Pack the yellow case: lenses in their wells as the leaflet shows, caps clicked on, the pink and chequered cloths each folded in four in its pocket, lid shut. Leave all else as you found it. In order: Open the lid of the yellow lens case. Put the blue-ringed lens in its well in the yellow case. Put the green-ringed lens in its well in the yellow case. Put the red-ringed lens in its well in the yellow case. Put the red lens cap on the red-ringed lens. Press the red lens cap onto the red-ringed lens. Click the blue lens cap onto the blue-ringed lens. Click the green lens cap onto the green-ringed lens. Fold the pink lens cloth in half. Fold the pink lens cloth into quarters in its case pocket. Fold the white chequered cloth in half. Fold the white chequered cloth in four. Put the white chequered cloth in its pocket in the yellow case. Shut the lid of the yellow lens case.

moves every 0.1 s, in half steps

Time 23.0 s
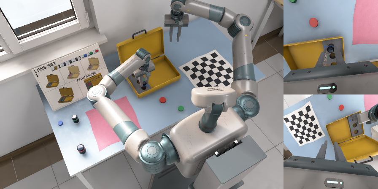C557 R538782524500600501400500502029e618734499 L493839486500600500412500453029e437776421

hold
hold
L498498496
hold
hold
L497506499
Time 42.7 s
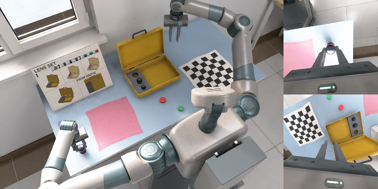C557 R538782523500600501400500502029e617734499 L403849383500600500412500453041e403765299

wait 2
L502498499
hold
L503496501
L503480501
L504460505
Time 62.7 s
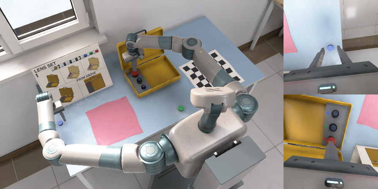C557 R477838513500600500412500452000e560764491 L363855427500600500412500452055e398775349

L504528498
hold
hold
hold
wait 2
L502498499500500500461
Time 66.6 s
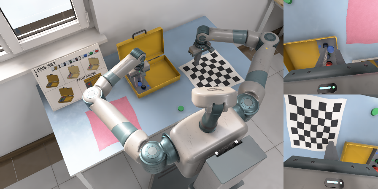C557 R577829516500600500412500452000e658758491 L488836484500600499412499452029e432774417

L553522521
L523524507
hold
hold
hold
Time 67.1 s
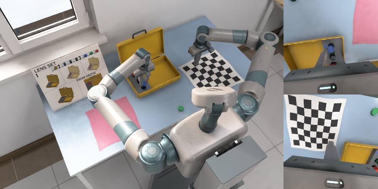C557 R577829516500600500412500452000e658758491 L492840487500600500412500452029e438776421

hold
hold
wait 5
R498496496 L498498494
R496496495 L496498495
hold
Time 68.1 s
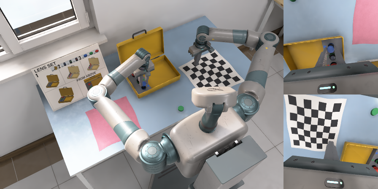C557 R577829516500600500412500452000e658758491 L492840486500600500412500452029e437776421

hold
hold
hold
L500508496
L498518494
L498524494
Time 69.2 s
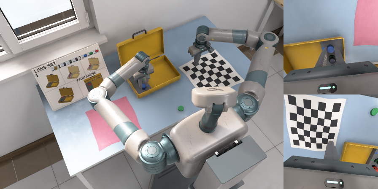C557 R576829516500600500412500452000e657758491 L491846486500600500412500452029e437780420

L499518498e503504501
L499522498
L499524498
L498522496
L498512496
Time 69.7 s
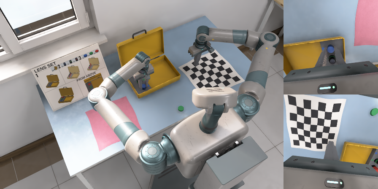C557 R576829516500600500412500452000e657758491 L492847486500600500412500452029e437779420

L498502496
hold
L500500496
hold
R501496497
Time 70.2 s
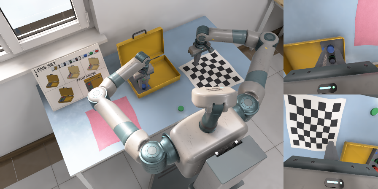C557 R576829516500600500412500452000e657758491 L492847486500600500412500452029e437779420

hold
L498500496500500500531
hold
L499494498
L501480497
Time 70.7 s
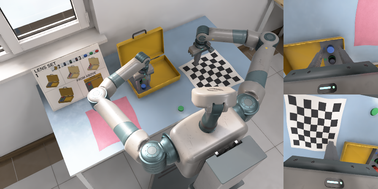C557 R576829516500600500412500452000e658758491 L491847486500600500412500452060e437779420

L507464495
L522450486
L541442474
L568454455
L588472442
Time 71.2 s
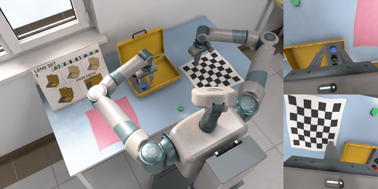C557 R576829516500600500412500452000e658758491 L498837482500600501412500452060e438775422

L604488433
L609496431e541506528
L609498431
L609498431
L608498431
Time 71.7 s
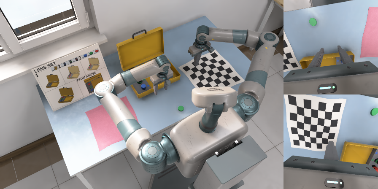C557 R576829516500600500412500452000e658758491 L521836468499600501412500452060e447776428

L609500429
L607502430
L606508432
L592526440
L575546452
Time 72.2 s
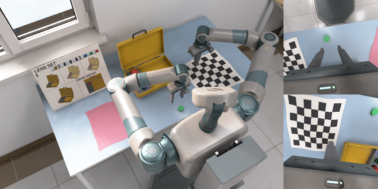C557 R576829516500600500412500452000e657758491 L544838454499600500412500452060e462779435

L546556469
L522554481
L506534493
L500516496
hold
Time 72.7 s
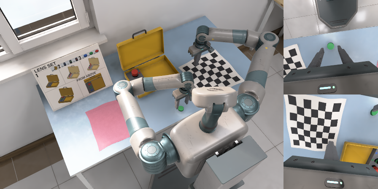C557 R576829516500600500412500452000e657758491 L550847451500600500412500452060e467786436

hold
hold
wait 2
L501522497
L502544495
L502558495
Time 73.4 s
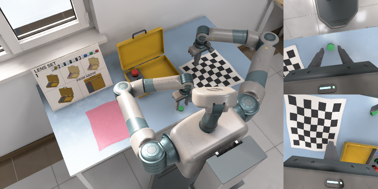C557 R576829516500600500412500452000e657758491 L550852450500600500412500452060e467788435

L500550496e501526493
L499530498
L499512498
hold
hold
L498500496500502500462
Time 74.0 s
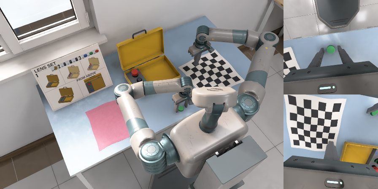C557 R576829516500600500412500452000e657758491 L550858450500600500412500452060e467792434

hold
hold
L499498498
hold
hold
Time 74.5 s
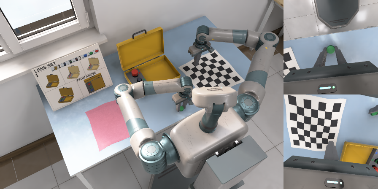C557 R576829516500600500412500452000e657758491 L550858450500600500412500453035e467792434

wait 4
L499480498
L496460500
L486432508
L473414518
L455404533
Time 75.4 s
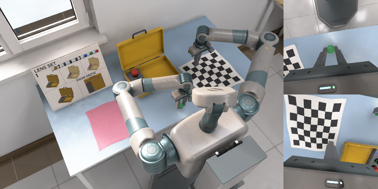C557 R576829516500600500412500452000e657758491 L547846452500600500412500453035e464783435

L436406543
L418428557
L405452568
L397476573
L393488575
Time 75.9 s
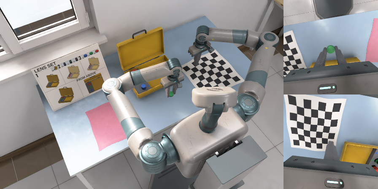C557 R576829516500600500412500452000e657758491 L531834464500600499412500453035e453776432

L394496577
L394498577e457486475
L392498578e462486477
L391498576e470488482
L391498576e476492484
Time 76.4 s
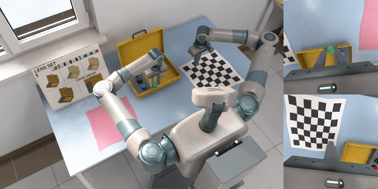C557 R576829516500600500412500452000e658758491 L508834481500600499412500453035e444773426

L394498577e485488491
L397500573
L407504567
L431516547
L458528529
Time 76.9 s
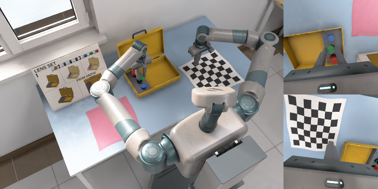C557 R576829516500600500412500452000e658758491 L487835497500600499412500453035e441772425

L481526512
hold
hold
hold
hold
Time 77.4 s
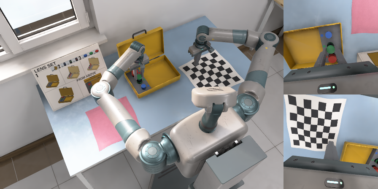C557 R576829516500600500412500452000e658758491 L484839499500600500412500453035e442773425

hold
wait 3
L501508497
L503518497
L503524497
L501522497
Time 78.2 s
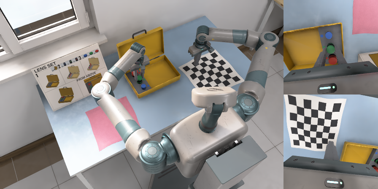C557 R576829516500600500412500452000e658758491 L485842499500600500412500453035e442775425

L501520497
L501518497
L501516497
L499520498
L499526498
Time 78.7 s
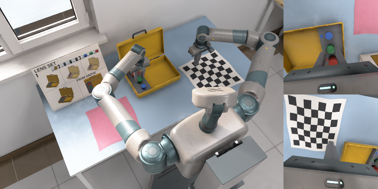C557 R576829516500600500412500452000e658758491 L485845499499600500412499453035e443777425

L499524498
L501520497
hold
L499512498
L499502498
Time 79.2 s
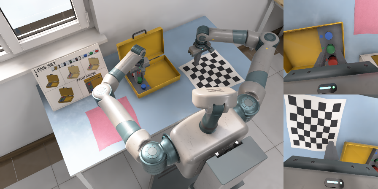C557 R576829516500600500412500452000e657758491 L485845499499600500412499453035e443778425

hold
hold
L500502496
hold
hold
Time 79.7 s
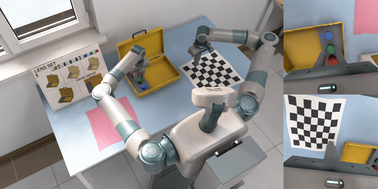C557 R576829516500600500412500452000e658758491 L485845499499600500412500453035e442778425

L501500497499500498511
L501498497
L499488498
L498478496
L498468496
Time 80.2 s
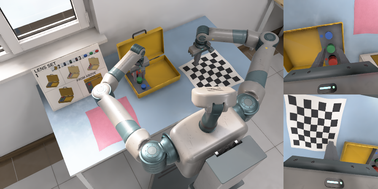C557 R576829516500600500412500452000e658758491 L485844499500600500412500453046e442777425

L500466496
L499472498
hold
L499494498
hold
hold
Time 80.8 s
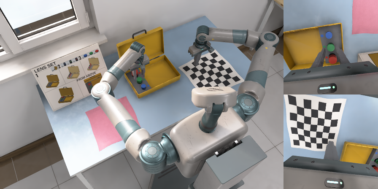C557 R576829516500600500412500452000e658758491 L485840499500600500412500453046e442775425

B500498505
B499494518
B498488536
B498483552
B498480561
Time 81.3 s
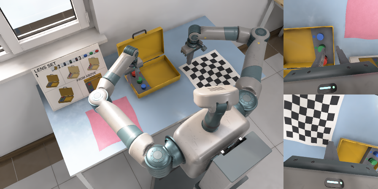C557 R562829518500600500418500442000e648758500 L473840491500600500418500443046e440775415

B497480561
B497482554
B498487540
B499494521
hold
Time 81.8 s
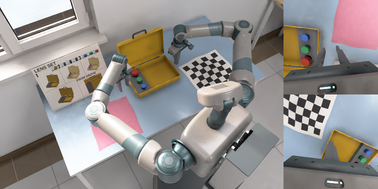C557 R545829519500600500427500431000e630758515 L461840479500600500427500432046e438775396

hold
hold
hold
hold
R481500478500514500540 L485498476500520500494
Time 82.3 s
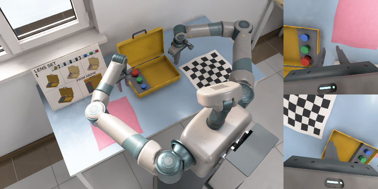C557 R545829519500600500427500432000e630758515 L461840479500600500427500432045e438775396

R461502456500530500500 L469496454500540500500
R438504433500544500500 L457496436500556500500
R426504421500552500500 L452494429500560500500
R422506416500556500500 L452494429500562500500
R422506416500558500500e403500507 L453494431500562500500
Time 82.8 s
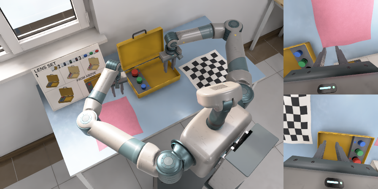C557 R531831504500600500408500460040e617759517 L451839466500600500405500467040e430775385

R422506416500558500500e404496505 L455496432500562500500
R422506416500558500500 L454496430499562498500
R422506416501558502500 L454496430499562498500
R422506416500558500500 L453494431500562500500
R422506416501558502500 L454494430500562500500
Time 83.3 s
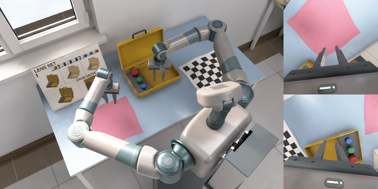C557 R514832487501600500400501503040e595758517 L441838451500600500401500514040e422774370

R422506416500560500500 L454494430500562500500e473490433
R424506415501560502500e395504478 L454496430500562500500e475488432
R424506415498558501500e394500472 L453496433500562500500
R423506418499558503500e400504470 L455496432498562501500
R423506418501558502500e394508461 L455494432498562501500
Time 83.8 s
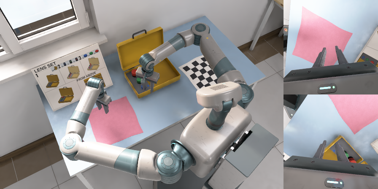C557 R497834469501600500411501546040e572759512 L431838437500600500418500557040e416771354

R423508418501558502500e397510458 L455494432500562500500
R425508417500558500500 L454496430500562500500
R423506418498558501500 L453494433500562500500
R425508417501558502500 L459500437500558500500
R425508419501558502500 L468512451500546500500
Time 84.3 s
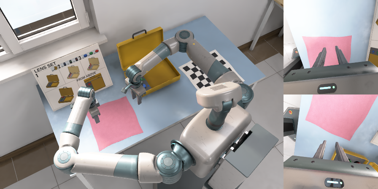C557 R480836451501600500439500579040e550761502 L421838422501600500451500587040e413770339

R432508425501556502500 L479522466500530500500
R448518442499542503500 L490520482498516501500
R469528463499526503500
R487524484
hold
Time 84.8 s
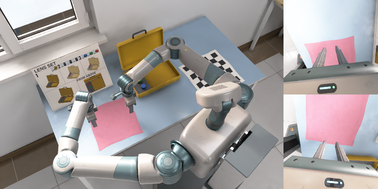C557 R471841441501600500460500592040e538764493 L419841419500600500461500592040e413772334

hold
hold
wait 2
L504498500
R505498502
hold
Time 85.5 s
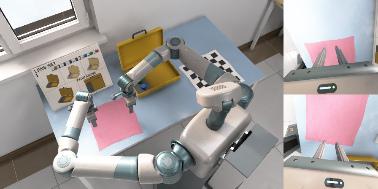C557 R471841441500600500460500591040e538764493 L419841419500600500460500592040e413772334

hold
hold
hold
R502526499 L504524500
R502554499 L506550499
R502572499 L506570499
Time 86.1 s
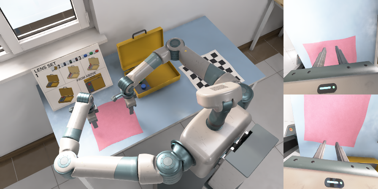C557 R471846441500600500460500591040e538767493 L420846419500600500460501592040e413773335

R503568501 L504568500
R502554499 L504554500
R504540500 L504540498
R502530499 L504528498
R502524499 L502524499
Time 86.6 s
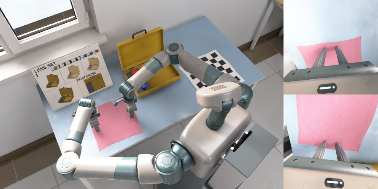C557 R471857441500600500460500591040e538774492 L420857419501600500460501592040e414779335

hold
L502506499
L502504499
hold
hold
R502504499500502500490 L502504499500500500490
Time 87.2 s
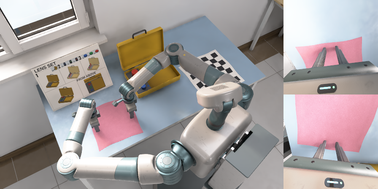C557 R471858441500600500460500591040e538775491 L420858419500600500460500592040e414780335

R502504499500502500490 L499504498500500500490
R502504499500500500490 L499504498500500500490
R502504499500500500490 L501504497500500500490
R502504499500500500490 L501504497500500500490
R502504499500500500490 L502504499500500500490
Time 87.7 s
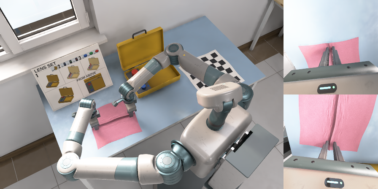C557 R471858441500600500460500592011e538775491 L419858419500600500461500592011e414780335

R502504499500500500490 L502504499500500500494
R503504501500500500495 L502504499500500500495
R503504501500500500495
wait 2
R503490501 L502490499
R504476500 L504474498e497484503
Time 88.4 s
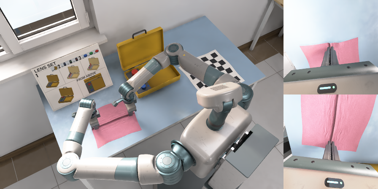C557 R471857441500600500460500592003e537775491 L419857419500600500461500592003e414780335

R504460500 L504460500e496478502
R506452499 L504452500e496474502
R504464500 L504462500
R504482500
hold
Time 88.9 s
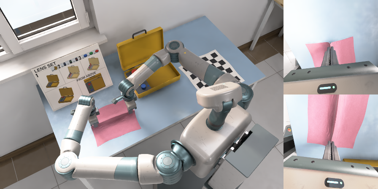C557 R471851441500600500460500592003e538771492 L420850419500600500461500592003e414776334

hold
hold
hold
R507478491 L507478491
R511456480 L511458480
R514432468 L516432467
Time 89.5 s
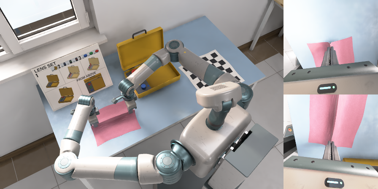C557 R472847440500600500460500592003e537767492 L420847418500600501461500592003e413773331

R518420462e489448494 L519420459
R521412458 L520412456
R521410458 L520410456
R520412461497500499500 L518412462497500499500
R516422471497500497500 L514422472495500498500e499460492
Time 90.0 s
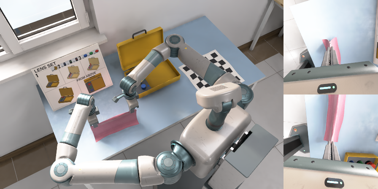C557 R475830432500600500460500592003e536757491 L424830409500600501461499592003e413767325

R503466501491500495500 L502466504489500496500
R488514533486500493500 L488514533486500493500
R480552559482500493500 L479554557481500491500
R476566565479500492500 L475566563479500492500
R475566563479500492500 L475566563479500492500
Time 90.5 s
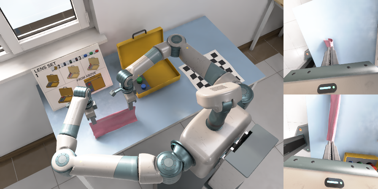C557 R473832438505599490460511591003e539762493 L421832416505599490461511591003e413767337

R476564561479500492500 L476562561480500494500
R476562561479500492500 L476560561480500494500
R477562562479500492500 L476562561480500494500
R476562565479500492500 L475562563477500493500
R475560563479500492500 L475560563477500493500
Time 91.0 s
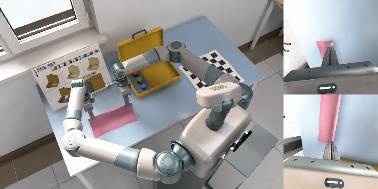C557 R466847453513595472462531587003e539777493 L415847430513595472462531587003e421775368

R477554558481500491500 L477554558480500494500
R483546551483500492500 L480544550483500496500
R490530533489500496500 L488528532488500498500
hold
hold
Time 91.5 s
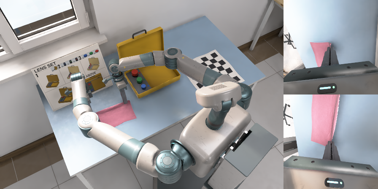C557 R463855461517591462464541583003e536782489 L411855439517591462464542583003e431779385

hold
R502498499
hold
hold
hold
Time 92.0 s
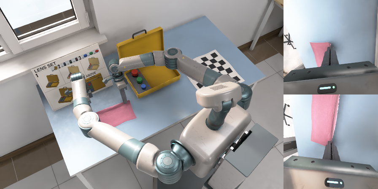C557 R463855461517591463464541584003e536782489 L411855439516591462463541584003e430779385

hold
R502496499500500500519 L502496499500500500519
hold
L503496501
R501494502501500502500 L503494501503502501500
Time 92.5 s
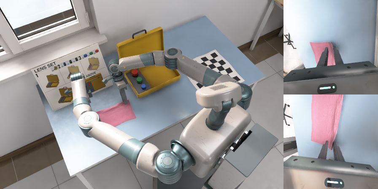C557 R462855461517591463464541584022e536782489 L411855439517591462463541584022e431779385

R499482507505500502500 L501480506505502502500
R496466511511500506500 L498464510511500506500e487474484
R494446502520498511500 L496444502520496511500
R493434494528494514500 L496432486528490514500
R492440482524478516500 L496436471525476513500
